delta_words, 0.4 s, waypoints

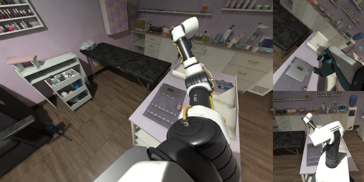R 329 301 678, 0 100 0, 57 0 82, 16, tips 15 25 125, 15 68 125, 6 43 74, -10 40 66, -22 39 60. Base. Head -40 45. Camera 713, 0 71 70, 100 0 0

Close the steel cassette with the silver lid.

R away 1 tipaway 0 open 1t500500500i500500500m500500500r500500500l500500500 B521505497
